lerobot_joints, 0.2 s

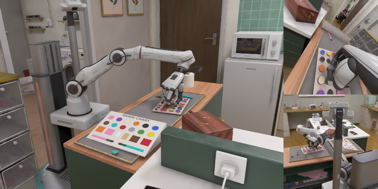R joints -19 51 47 -79 135 78, 703 105 23, 0 0 -100, -36 -93 0, 9, tips 24 46 154, 25 87 156, 9 64 89, -15 61 79, -31 60 72. Torso joints 330. Base. Camera 1099 -1121 535, -42 85 -33, 90 43 -4
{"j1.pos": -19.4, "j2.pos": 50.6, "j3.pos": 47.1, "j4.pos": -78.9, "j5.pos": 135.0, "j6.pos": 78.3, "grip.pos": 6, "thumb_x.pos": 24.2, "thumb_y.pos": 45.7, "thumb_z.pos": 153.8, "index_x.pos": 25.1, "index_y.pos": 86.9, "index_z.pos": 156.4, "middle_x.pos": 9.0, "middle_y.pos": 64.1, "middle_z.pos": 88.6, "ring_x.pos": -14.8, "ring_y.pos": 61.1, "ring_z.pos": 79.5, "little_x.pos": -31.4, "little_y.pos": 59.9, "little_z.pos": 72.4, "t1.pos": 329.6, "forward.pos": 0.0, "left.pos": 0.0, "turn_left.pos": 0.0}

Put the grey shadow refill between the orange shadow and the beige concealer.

{"j1.pos": -19.6, "j2.pos": 50.7, "j3.pos": 47.5, "j4.pos": -78.2, "j5.pos": 134.3, "j6.pos": 79.2, "grip.pos": 0, "thumb_x.pos": 25.2, "thumb_y.pos": 51.2, "thumb_z.pos": 152.8, "index_x.pos": 26.2, "index_y.pos": 80.2, "index_z.pos": 153.8, "middle_x.pos": 9.0, "middle_y.pos": 64.1, "middle_z.pos": 88.5, "ring_x.pos": -14.7, "ring_y.pos": 60.9, "ring_z.pos": 79.6, "little_x.pos": -30.8, "little_y.pos": 59.8, "little_z.pos": 72.4, "t1.pos": 329.6, "forward.pos": 0.0, "left.pos": 0.0, "turn_left.pos": 0.0}
